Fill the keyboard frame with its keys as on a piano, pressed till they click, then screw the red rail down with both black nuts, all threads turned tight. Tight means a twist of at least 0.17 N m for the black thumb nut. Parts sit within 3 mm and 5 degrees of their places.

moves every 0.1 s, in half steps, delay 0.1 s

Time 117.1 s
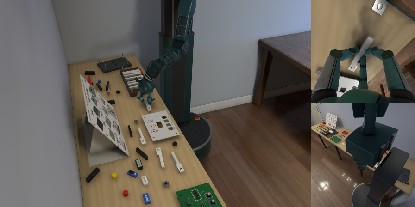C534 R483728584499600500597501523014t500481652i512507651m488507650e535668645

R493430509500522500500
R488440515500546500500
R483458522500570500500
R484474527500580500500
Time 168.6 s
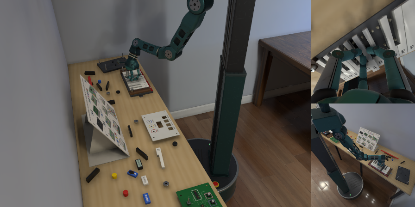C534 R457724648499600509569494572011t500488650i516509652m490506650e522663617

Rt500504498i487492493
Rt500500499i491495496m504498498
Rt500494502i498499499m496503501
Rt500489503i503502501m490506503
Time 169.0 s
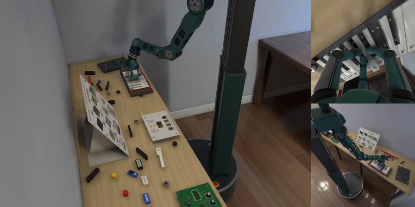C534 R457724648499600509569494572012t500487650i516509652m490506650e522663617

R501496498t500489503i504502501m489506503
R501494498t500490502i505503500m490506502
R501496496t500491502m491505502
Rt500493502i504502500
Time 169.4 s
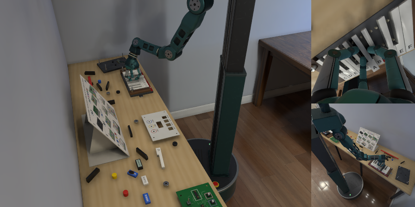C534 R457724649499600509569494572027t500478652i520511652m482510651e522663617

Rm493504502
Rt500497501i501500500m496502501
R504500493t500503499i495497498m504498499
R504486493t500507497i490494496m509495496
R503472497t500509496i488493495m512493495
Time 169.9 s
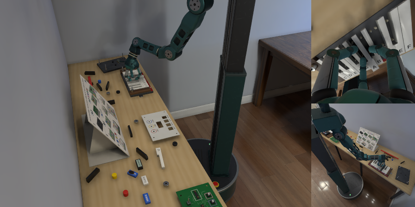C534 R457723649499600509569494572031t500476652i521512652m480512652e522663617

R507472512501498502500t500498501i502501502m497502502
R514484525503498503500
R515496529503498503500
R512500526503498503500
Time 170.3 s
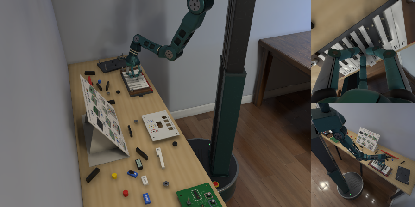C534 R458718650498599510568494573023t500479651i517510651m483510651e524663617

R506506514501498502500
R503512503
R501516498
R500516500
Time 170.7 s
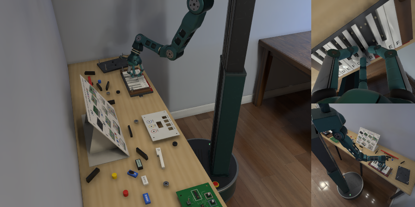C534 R460719654496599511568495574029t500477652i520511652m480512653e525663618

R500518500
R500518500
R498522499
R498524499t500499501m499501501
